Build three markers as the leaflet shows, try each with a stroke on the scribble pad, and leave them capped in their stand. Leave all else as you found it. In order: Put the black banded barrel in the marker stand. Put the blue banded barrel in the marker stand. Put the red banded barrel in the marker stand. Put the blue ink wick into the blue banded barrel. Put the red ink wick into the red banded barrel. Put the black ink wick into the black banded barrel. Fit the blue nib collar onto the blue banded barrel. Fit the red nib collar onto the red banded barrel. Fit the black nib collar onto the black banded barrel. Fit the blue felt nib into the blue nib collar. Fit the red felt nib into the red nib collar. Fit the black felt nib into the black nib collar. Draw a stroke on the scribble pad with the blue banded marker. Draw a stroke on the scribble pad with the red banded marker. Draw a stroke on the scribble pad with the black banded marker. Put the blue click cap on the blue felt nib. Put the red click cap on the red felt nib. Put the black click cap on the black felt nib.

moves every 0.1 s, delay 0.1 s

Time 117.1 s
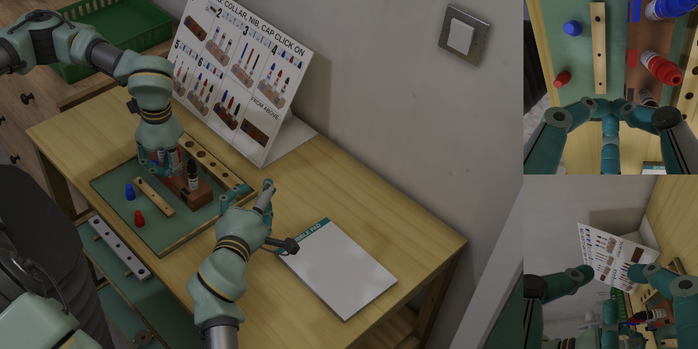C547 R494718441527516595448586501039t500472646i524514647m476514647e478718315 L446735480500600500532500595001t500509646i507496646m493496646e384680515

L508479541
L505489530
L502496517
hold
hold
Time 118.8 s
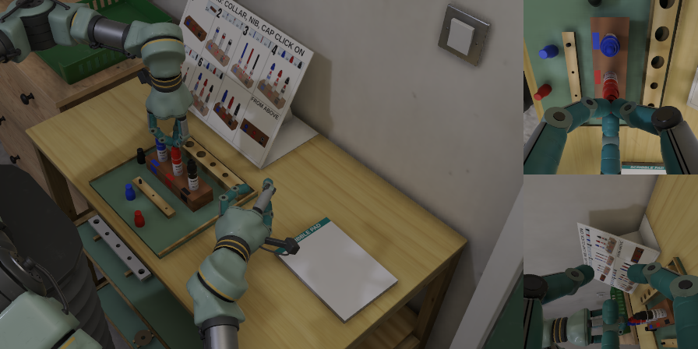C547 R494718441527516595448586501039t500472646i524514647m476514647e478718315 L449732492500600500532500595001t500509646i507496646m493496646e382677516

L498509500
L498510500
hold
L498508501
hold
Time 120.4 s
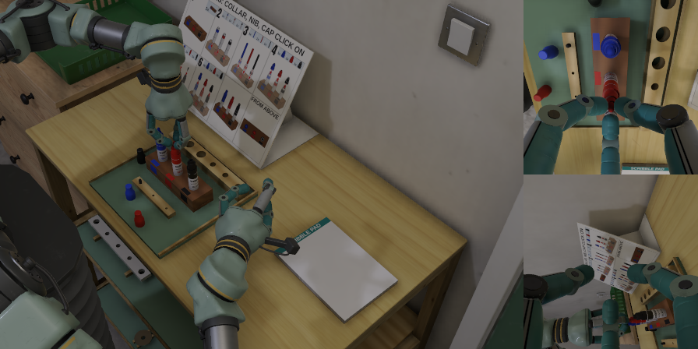C547 R494718441527516595448585501039t500472646i524514647m476514647e478718315 L448733492500600500532500595009t500513646i511494646m489494646e382677517

L456504496i502499501e468511515
L450521495i501499501
L454535495
L468545497m499500500
L481549498
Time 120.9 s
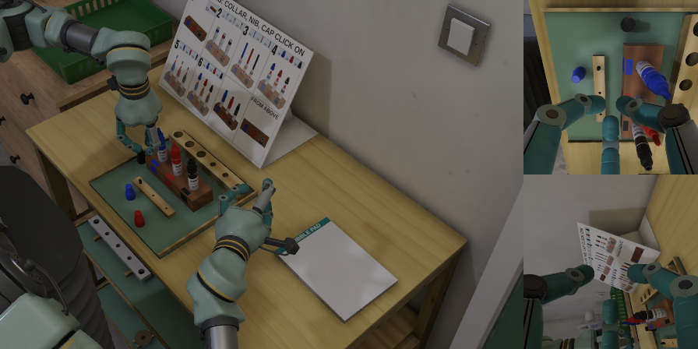C547 R493718441527516595448586501039t500472646i524514647m476514647e478718315 L430740491500600501532499595014t500515647i513493647m487493647e366685523

L492542499
L497531499
L499516499
hold
hold
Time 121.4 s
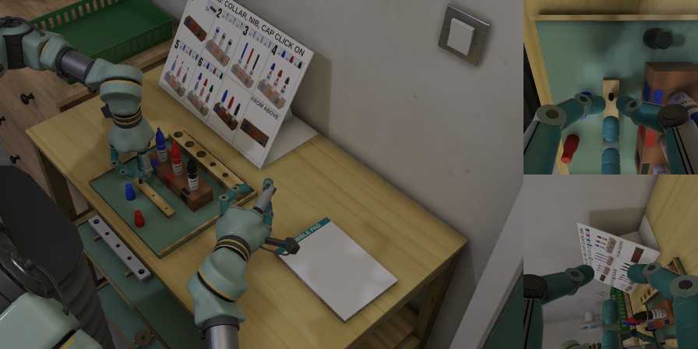C547 R494718441527516595448586501039t500472646i524514647m476514647e478718315 L427755490500600500532500595014t500515647i513493647m487493647e364693522

hold
L499505500
L499512500
L499515500
L499512500
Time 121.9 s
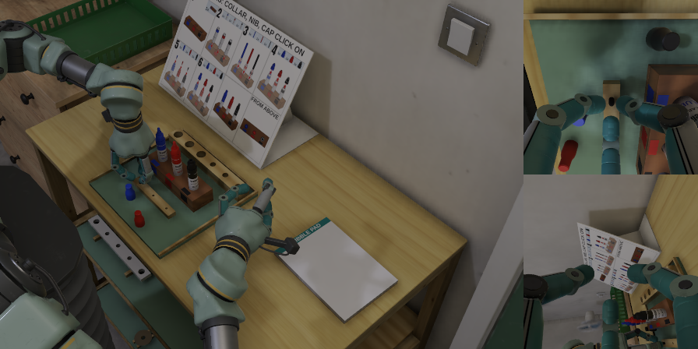C547 R494718441527516595448586501039t500472646i524514647m476514647e478718315 L427758490500600500532500595014t500515647i513493647m487493647e364694522

hold
L499502500
hold
hold
Lt500494500i495502500m505502500
hold
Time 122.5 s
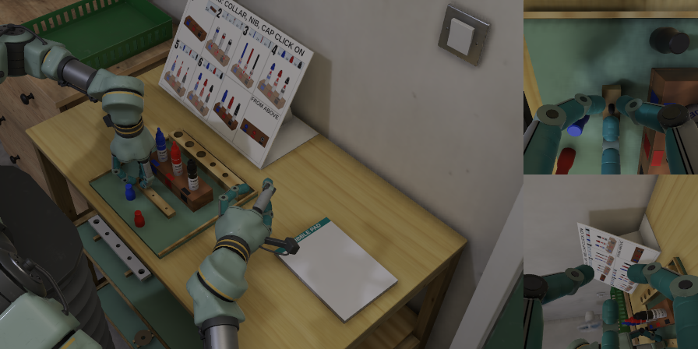C547 R494718441527516595448586501039t500472646i524514647m476514647e478718315 L427760490500600500532500595014t500515647i513493647m487493647e364697521

Lt500494500i495503500m505502500
Lt500494500i495503500m505503500
Lt500499499i499501499m501501499
Lt500496497i495503496m505503496
Lt500493496i491506494m509506494
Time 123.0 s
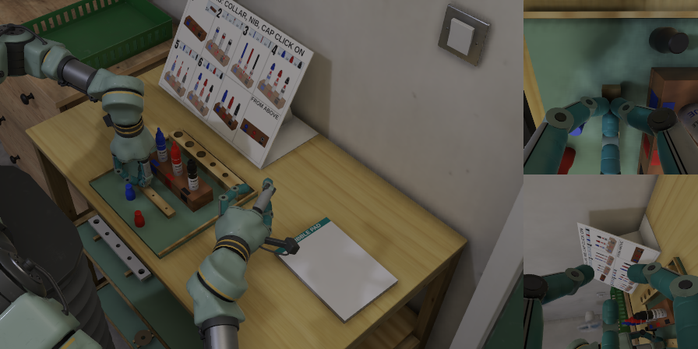C547 R494718441527516595448586501039t500472646i524514647m476514647e478718315 L427760490500600500532500595004t500509647i509495647m491495647e364697521

Lt500491495i488507493m511507493
hold
Li489506494m511506494
L499498500
hold
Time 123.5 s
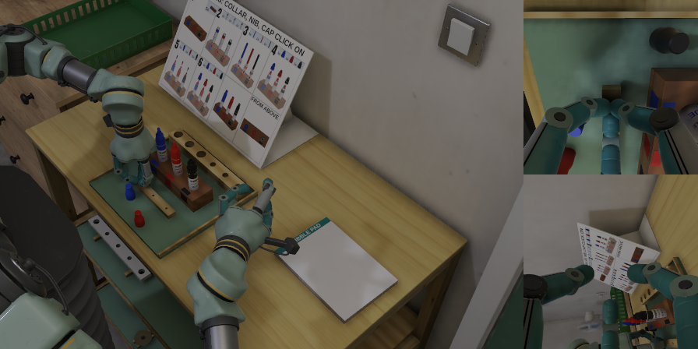C547 R494718441527516595448586501039t500472646i524514647m476514647e478718315 L427760490500600500532500595001t500508646i508496646m492495646e364697521

hold
L499498500
hold
hold
L499490500
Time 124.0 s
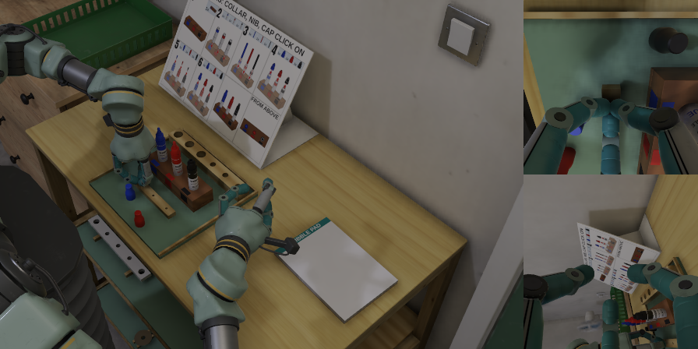C547 R494718441527516595448586501039t500472646i524514647m476514647e478718315 L427760490500600500532500595001t500508646i508496646m492495646e364696521

L499479500
L501463499
L505452497
L516447494
L528449491
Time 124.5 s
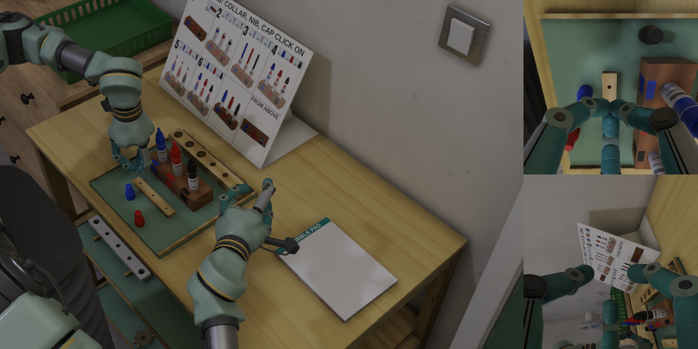C547 R494718441527516595448586501039t500472646i524514647m476514647e478718315 L429745490500600500532499595001t500508646i508496646m492495646e367687522

L541459488
L549468485
L552477484
L550482485
L540489488
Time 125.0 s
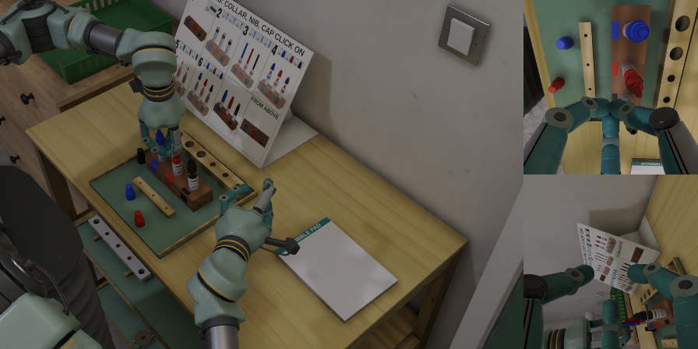C547 R494718441527516595448585501039t500472646i524514647m476514647e478718315 L448731484500600500532500595001t500507646i508496646m492495646e383678516

L527495492
L513499496
hold
L500499500
Li488505493m511505494
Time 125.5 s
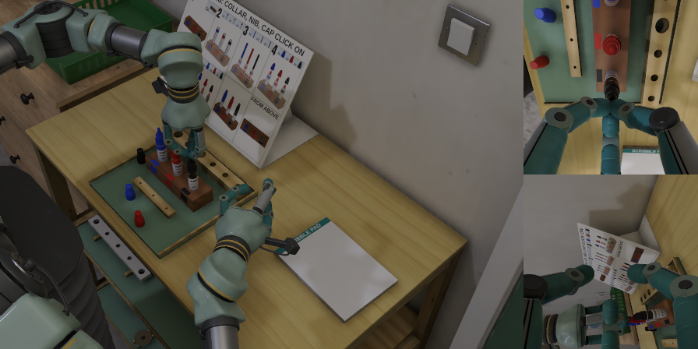C547 R494718441527516595448586501039t500472646i524514647m476514647e478718315 L458730481500600500532500595001t500507646i508496646m492495646e393675509

hold
hold
L499501499
L499503498
L499505498
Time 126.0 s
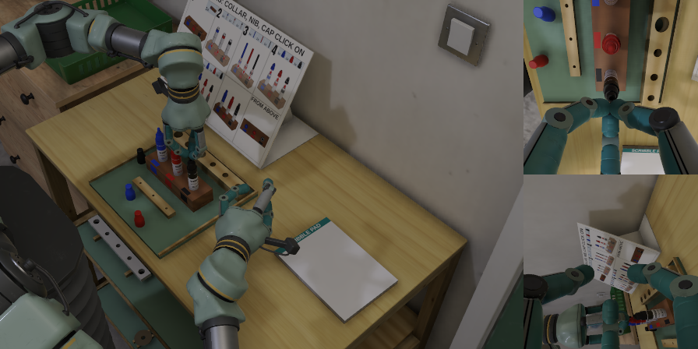C547 R494718441527516595448585501039t500472646i524514647m476514647e478718315 L458730481500600500532500595001t500507646i507495646m492495646e393675509

L499505499
hold
hold
hold
L498498500
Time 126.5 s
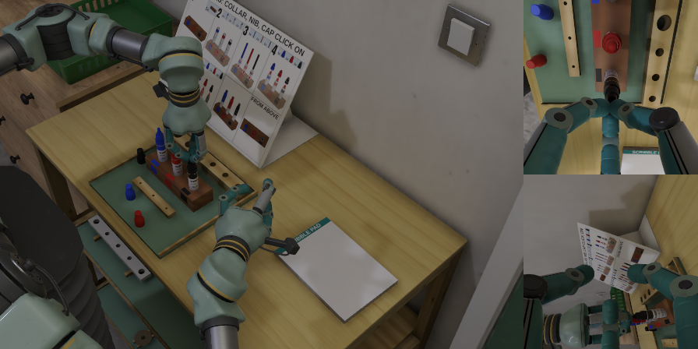C547 R494718441527516595448586501039t500472646i524514647m476514647e478718315 L458732481500600500532500595001t500507646i507495646m492495646e394677509

L498495500
L498493500
L498492501
L498493500
hold
hold
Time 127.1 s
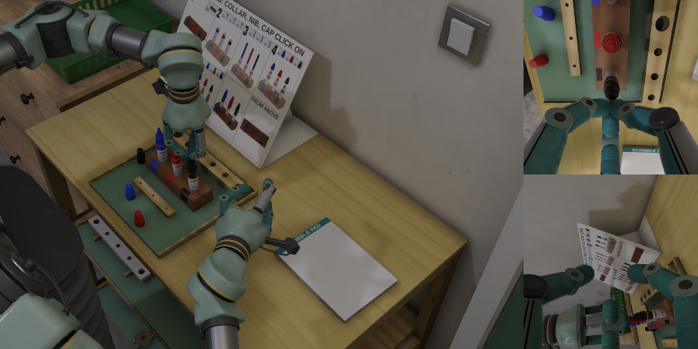C547 R494718441527516595448585501039t500472646i524514647m476514647e478718315 L458730481500600500532500595001t500507646i507495646m492495646e394675509

L499499500
Lt500493497m512505493
hold
L499502500
L499504499
L499506499
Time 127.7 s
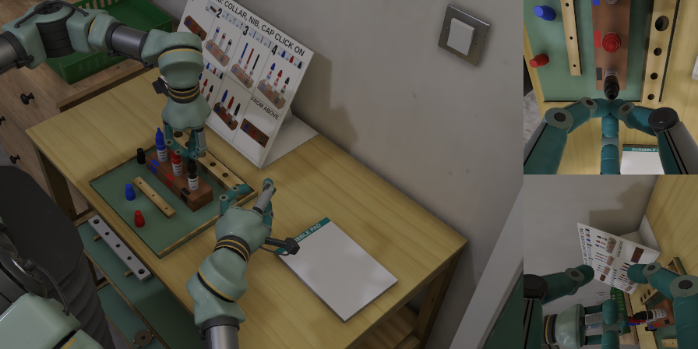C547 R494718441527516595448585501039t500472646i524514647m476514647e478718315 L458730481500600500532500595001t500507646i507495646m492495646e394675509

L499506499
L498504500
hold
hold
L498498501
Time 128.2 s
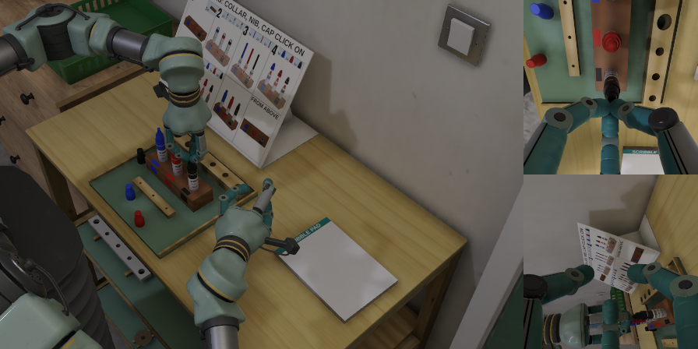C547 R494718441527516595448586501039t500472646i524514647m476514647e478718315 L459732481500600500532500595001t500507646i507495646m492495646e394677509

L498496500
L499493500
L499492500
hold
L498496500
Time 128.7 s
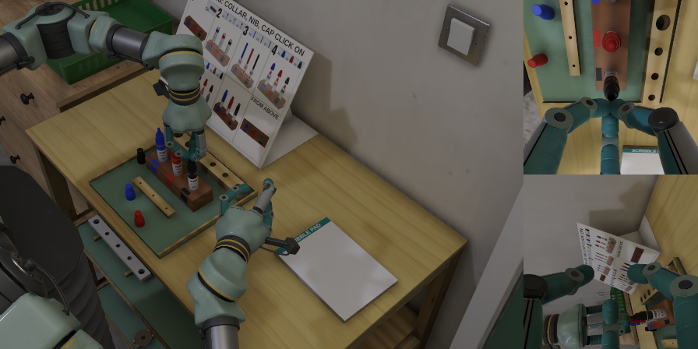C547 R494718441527516595448585501039t500472646i524514647m476514647e478718315 L459730481500600500532500595001t500507646i507495646m492495646e394675509

hold
hold
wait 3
L499500499
L500501498
L500505497
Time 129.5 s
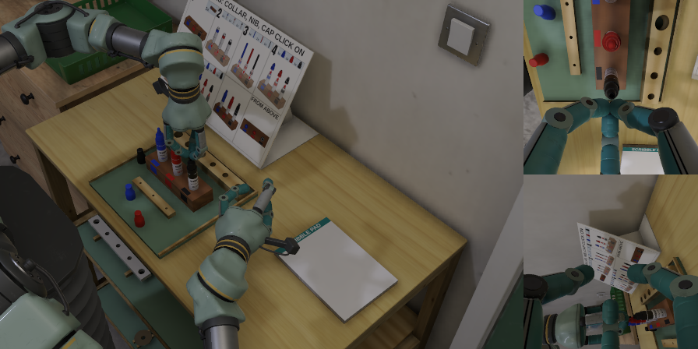C547 R494718441527516595448586501039t500472646i524514647m476514647e478718315 L459730481500600500532500595001t500507646i507495646m492495646e394675509

L499507498
hold
L498502500
hold
hold
hold
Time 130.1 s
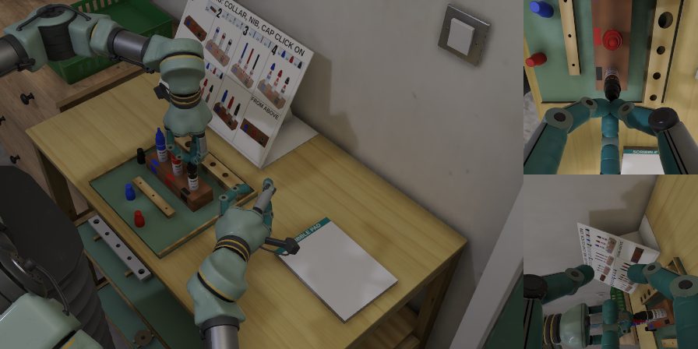C547 R494718441527516595448586501039t500472646i524514647m476514647e478718315 L459732480500600500532500595001t500507646i507495646m492495646e394677508

L499501500
L499504500
L499506500
L498506500
L498508500t500493496m511506494
L498509501
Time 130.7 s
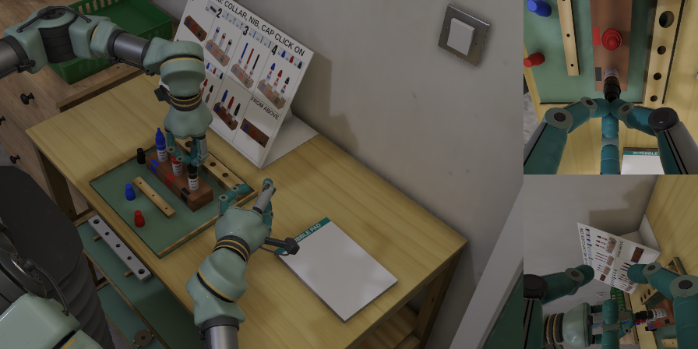C547 R494718441527516595448586501039t500472646i524514647m476514647e478718315 L459734480500600500532499595001t500507646i507495646m492495646e394678508

L498509501
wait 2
L497510501
L497512501
Lt500493497i490507494m511507494
L497512501
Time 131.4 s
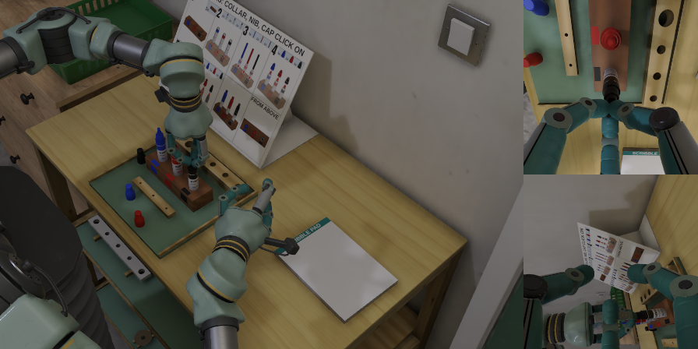C547 R494718441527516595448586501039t500472646i524514647m476514647e478718316 L459734480501600501532499595001t500506645i507494646m492494646e394678508

hold
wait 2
L497508500
L497505500
L497502500
L497499501
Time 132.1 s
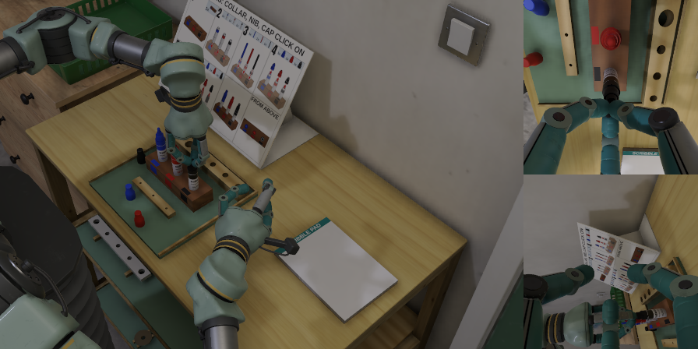C547 R494718441527516595448586501039t500472646i524514647m476514647e478718316 L459734480501600501532499595001t500506645i508495646m492495646e394678508

L497499500
hold
hold
L498497500
L498494500
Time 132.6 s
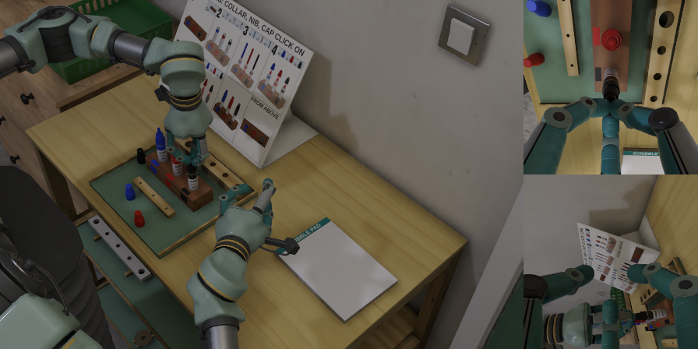C547 R494718441527516595448585501039t500472646i524514647m476514647e478718315 L459734480500600500532500595001t500507646i508495646m492495646e394677508

L497492502
L496491503
L495492504
L495494504
L496497503t500492495i489506494m510506494
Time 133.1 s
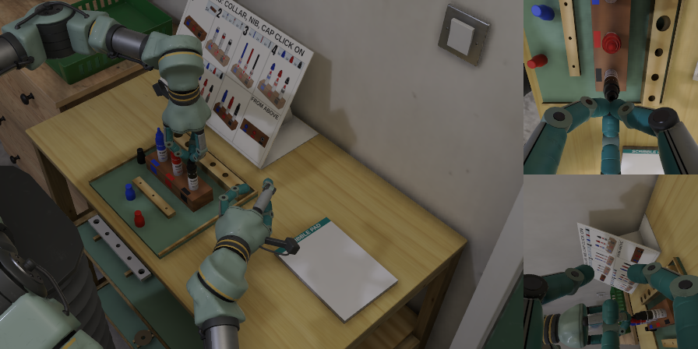C547 R494718441527516595448586501039t500472646i524514647m476514647e478718315 L458731481500600500532500595001t500507646i508495646m492495647e393675509

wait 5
L498499500
hold
hold
L498499502501500505500
L499500503501500508500
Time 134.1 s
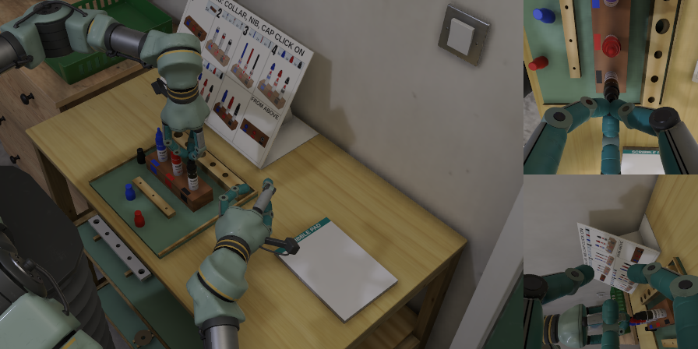C547 R494718441527516595448586501039t500472646i524514647m476514647e478718315 L458731482500600500532500595001t500507646i508495646m491495647e393675509

L500501502501500508500
L500503500
L499504500
L498504500
hold
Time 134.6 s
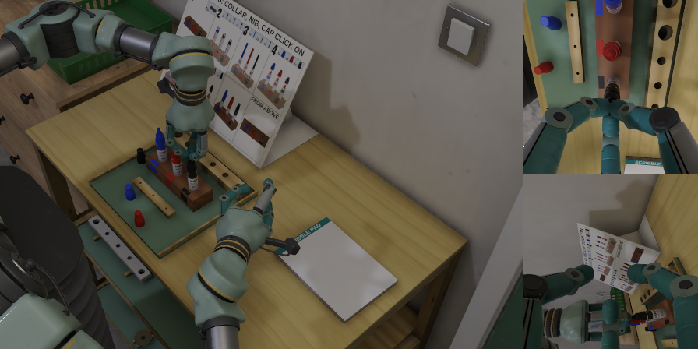C547 R494718441527516595448585501039t500472646i524514647m476514647e478718315 L458732482491600501532501595001t500507646i508495646m491495647e397674506

L498502500
hold
hold
L498499501
L497497501499500499500
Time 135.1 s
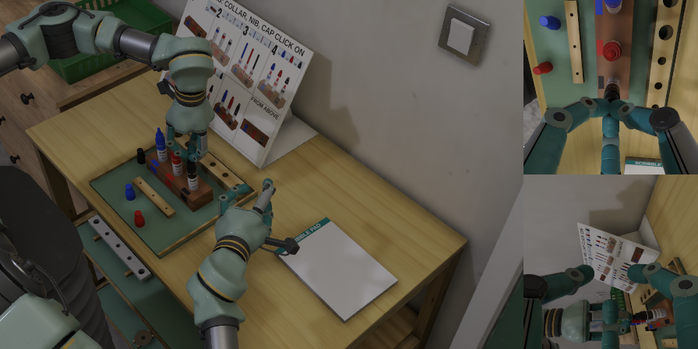C547 R494718441527516595448586501039t500472646i524514647m476514647e478718315 L458732482492600501532501595001t500507645i508495646m491495647e397674506

Re500500501 L497497501496500497500e494509505
L498498501492500495500
L498499501492500495500
L498501500
L499502499498500498500
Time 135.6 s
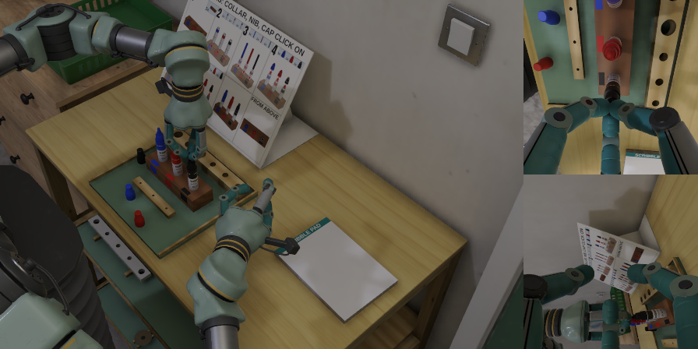C547 R494718441527516595448586501039t500472646i524514647m476514647e478718315 L458732483496600494532507594001t500507645i508495646m491495647e393677509

L499503499
hold
hold
hold
L498498501
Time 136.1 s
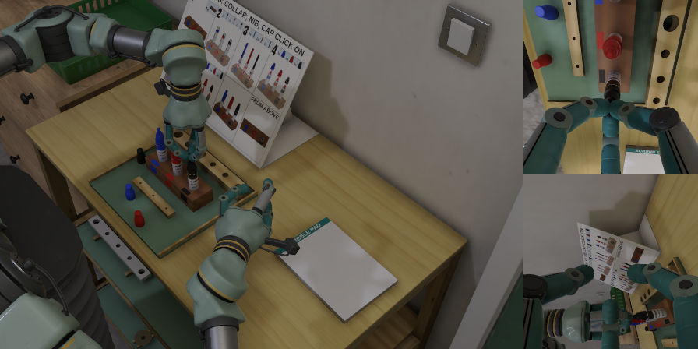C547 R494718441527516595448586501039t500472646i524514647m476514647e478718315 L458732482498600493532508594001t500507645i508495646m492495647e392679510

L498495501
L499494500
hold
hold
hold
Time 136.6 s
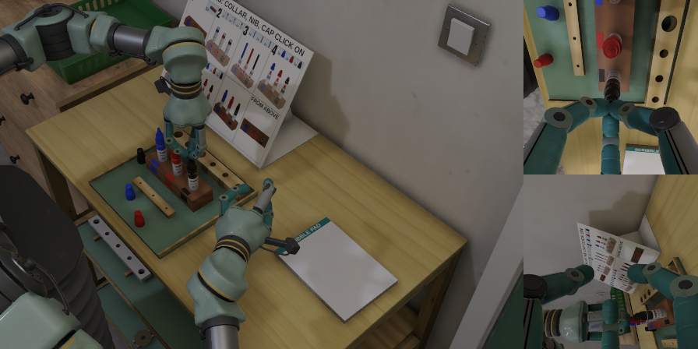C547 R494718441527516595448585501039t500472646i524514647m476514647e478718315 L458731482498600493532508594001t500507645i508495646m491495647e393678510

L498499500
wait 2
L499500500
L499501500
L499503499
L499503499
L498503500
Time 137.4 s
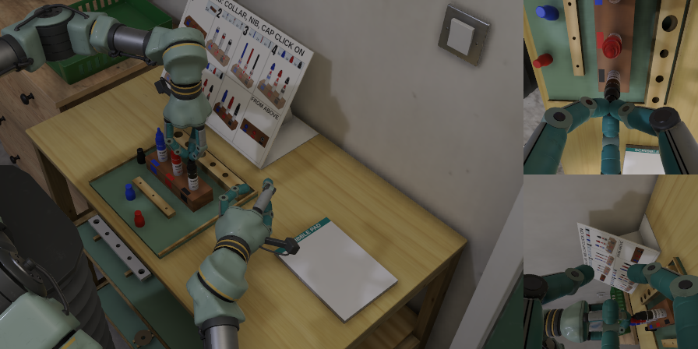C547 R494718441527516595448586501039t500472646i524514647m476514647e478718315 L458732482498600493532508594001t500507645i508495646m491495647e393678509

L498502500
hold
L499499500
hold
hold
hold
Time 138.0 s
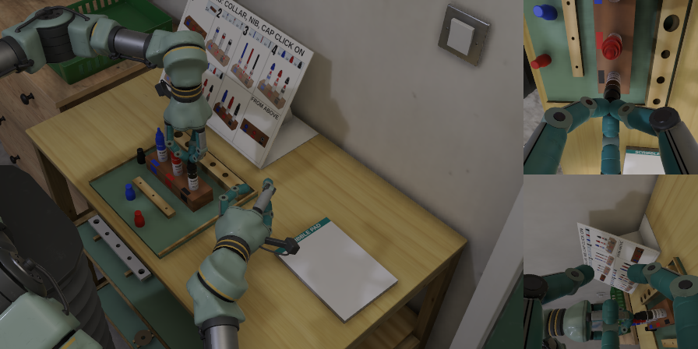C547 R494718441527516595448586501039t500472646i524514647m476514647e478718315 L458733482498600493532508594001t500507645i508495646m491495647e393679509

L498502500
L498505500
L498508500
L498508500
L498508500
hold
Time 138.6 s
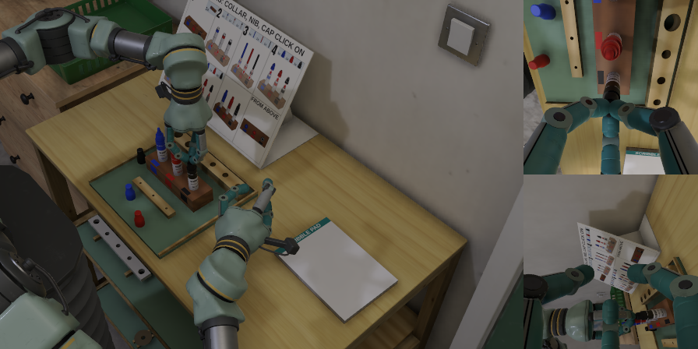C547 R494718441527516595448586501039t500472646i524514647m476514647e478718315 L458734482498600493533508594001t500506645i508495646m492495646e393680509

hold
hold
hold
L498503500t500495498i492505496m508505496
L498500500t500498499i497502499m503502499
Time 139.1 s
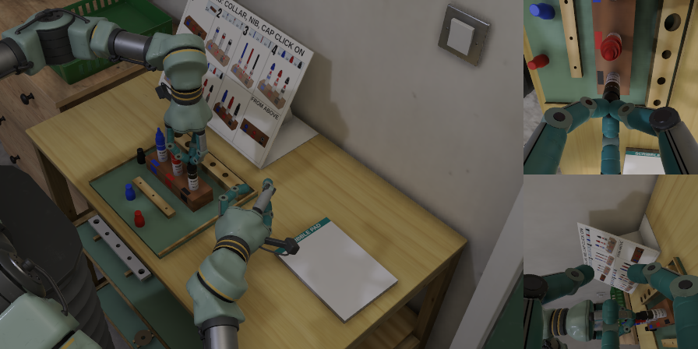C547 R494718441527516595448586501039t500472646i524514647m476514647e478718316 L458735482498600493532508594001t500506645i508495646m491495646e393680509

L498498500t500501500i501500500m499500500
L498497500t500502500i502499500m498499500
L498497500t500503500i503498500m497498500
R497498500 L498495500t500504500i503498500m497498500
R492496505 L498488500
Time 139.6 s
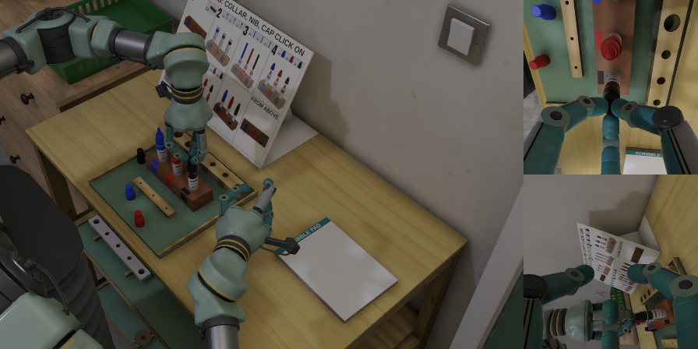C547 R494718441527516595448585501039t500472646i524514647m476514647e478718315 L458734482497600493532508594008t500510646i511493646m488493647e393679509

R488495509 L497482500t500503500i502499500
R489495509e506499512 L498484500t500503501
R493497505e509489506 Li501500500
Re511483501 Lt500502501i501500500
R498499500e511483501 L498499500t500502500i502499500m499499500
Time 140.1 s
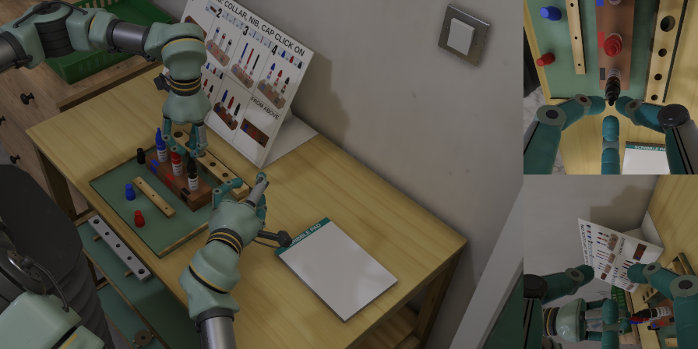C547 R491717444527516595448586501039t500472646i524514647m476514647e480718319 L458729482498600493532508594013t500514646i513492646m487493647e393676510

R488502509500502500500e507501514 L489495506500498500500t500510500i509495500m492495500
R474505522500505500500 L477488515500496500500t500513500i511494500m489494500
R460508535501507500500 L464485525501493500500
R453509541501508499500 L454487532501492500500
R451510543501507499500 L450489535501491500500
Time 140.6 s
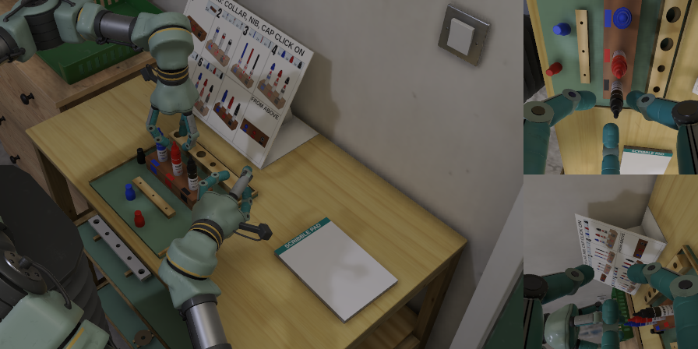C547 R482720452533515593448585504039t500472646i524514647m476514647e481723328 L450726488498600493527507596037t500527647i523487646m477487647e386674514

R452510542500507499500 L449490535501491500500
R453511542500507500500 L449490534502490500500
R453511541501507500500 L449490533502490500500
R452511542501507500500 L449489534502490500500
R452511542501507499500 L450489534501491501500
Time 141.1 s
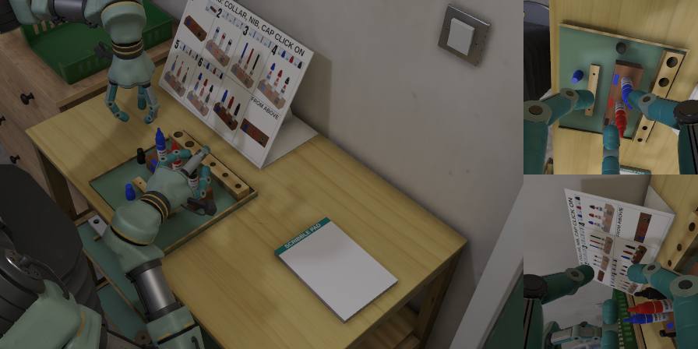C547 R462725471543514589450586511039t500472646i524514647m476514647e464746359 L427722504500600495512505599039t500528647i524486646m476486647e363672525

R453511542501508499500 L450490534501491501500e450497508
R454511541501507499500e448513552 L450490533501491501500e449498505
R456514538500507500500e463502548 L450490533502491500500
R460517535500506500500e475495543 L450489533502491500500
R471519525501505500500e486493530 L451489533502490500500
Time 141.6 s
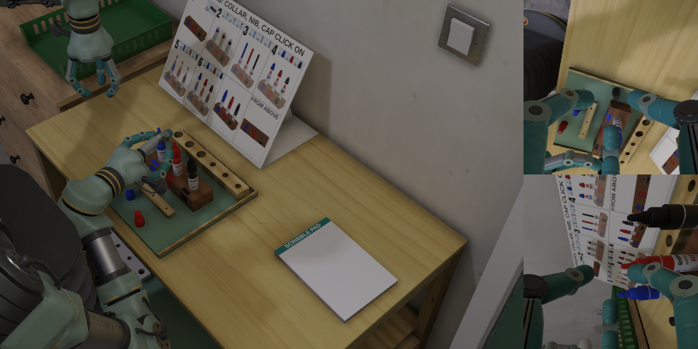C547 R439732491554513583452586518039t500472646i524514647m476514647e439754387 L402717522500600498497502600039t500528647i524486646m476486647e333670528

R483521514e496495515 L451490533501490501500
R494516504e503497505 L453490532502491501500
L455490530502491501500
L464495523502493500500
L474500516501495500500
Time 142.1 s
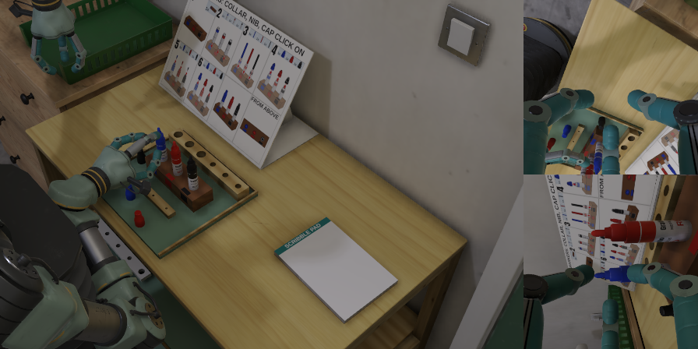C547 R435738495556512582453586520039t500472646i524514647m476514647e438753391 L384714535500600500484500599039t500528647i524486646m476486647e317668526

L486503508
hold
L499500500
hold
hold
hold
